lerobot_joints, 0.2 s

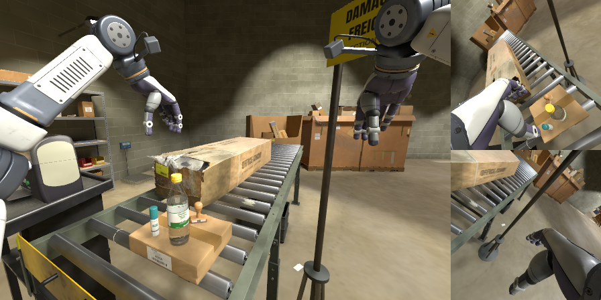R joints 128 6 -74 41 -101 101 -146, 621 -64 397, 0 0 -100, 100 0 0, 96, tips 15 -12 123, 21 106 124, 4 106 125, -13 107 122, -28 104 102. L joints 154 53 -105 67 105 -101 10, 480 410 409, 0 0 -100, -100 7 0, 80, tips 15 2 124, 21 -92 126, 4 -95 125, -12 -95 122, -28 -96 107. Torso joints 568. Base. Camera 132 42 437, 88 45 -18, 46 -89 0
{"right_j1.pos": 128.1, "right_j2.pos": 5.5, "right_j3.pos": -74.3, "right_j4.pos": 40.6, "right_j5.pos": -101.4, "right_j6.pos": 101.0, "right_j7.pos": -145.9, "right_grip.pos": 100, "right_thumb_x.pos": 14.9, "right_thumb_y.pos": -12.0, "right_thumb_z.pos": 123.1, "right_index_x.pos": 21.1, "right_index_y.pos": 105.6, "right_index_z.pos": 124.2, "right_middle_x.pos": 3.9, "right_middle_y.pos": 106.3, "right_middle_z.pos": 125.3, "right_ring_x.pos": -12.6, "right_ring_y.pos": 106.7, "right_ring_z.pos": 121.6, "right_little_x.pos": -28.2, "right_little_y.pos": 104.3, "right_little_z.pos": 102.2, "left_j1.pos": 153.5, "left_j2.pos": 53.1, "left_j3.pos": -105.4, "left_j4.pos": 67.3, "left_j5.pos": 104.5, "left_j6.pos": -101.2, "left_j7.pos": 10.4, "left_grip.pos": 83, "left_thumb_x.pos": 15.2, "left_thumb_y.pos": 1.5, "left_thumb_z.pos": 124.3, "left_index_x.pos": 21.0, "left_index_y.pos": -92.3, "left_index_z.pos": 125.6, "left_middle_x.pos": 4.1, "left_middle_y.pos": -94.6, "left_middle_z.pos": 125.3, "left_ring_x.pos": -12.5, "left_ring_y.pos": -95.0, "left_ring_z.pos": 121.6, "left_little_x.pos": -28.2, "left_little_y.pos": -96.1, "left_little_z.pos": 106.6, "t1.pos": 568.4, "forward.pos": 0.0, "left.pos": 0.0, "turn_left.pos": 0.0}

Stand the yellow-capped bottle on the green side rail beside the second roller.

{"right_j1.pos": 128.1, "right_j2.pos": 5.5, "right_j3.pos": -74.3, "right_j4.pos": 40.5, "right_j5.pos": -101.4, "right_j6.pos": 101.0, "right_j7.pos": -145.9, "right_grip.pos": 100, "right_thumb_x.pos": 14.9, "right_thumb_y.pos": -12.0, "right_thumb_z.pos": 123.1, "right_index_x.pos": 21.1, "right_index_y.pos": 105.6, "right_index_z.pos": 124.3, "right_middle_x.pos": 3.9, "right_middle_y.pos": 106.3, "right_middle_z.pos": 125.3, "right_ring_x.pos": -12.6, "right_ring_y.pos": 106.7, "right_ring_z.pos": 121.6, "right_little_x.pos": -28.2, "right_little_y.pos": 104.3, "right_little_z.pos": 102.2, "left_j1.pos": 148.8, "left_j2.pos": 58.6, "left_j3.pos": -103.9, "left_j4.pos": 75.1, "left_j5.pos": 106.8, "left_j6.pos": -96.2, "left_j7.pos": 6.8, "left_grip.pos": 65, "left_thumb_x.pos": 15.2, "left_thumb_y.pos": -7.4, "left_thumb_z.pos": 124.3, "left_index_x.pos": 21.0, "left_index_y.pos": -85.6, "left_index_z.pos": 125.6, "left_middle_x.pos": 4.1, "left_middle_y.pos": -87.5, "left_middle_z.pos": 125.3, "left_ring_x.pos": -12.5, "left_ring_y.pos": -85.4, "left_ring_z.pos": 121.6, "left_little_x.pos": -27.1, "left_little_y.pos": -88.1, "left_little_z.pos": 109.1, "t1.pos": 568.1, "forward.pos": -0.3, "left.pos": 0.0, "turn_left.pos": 0.0}
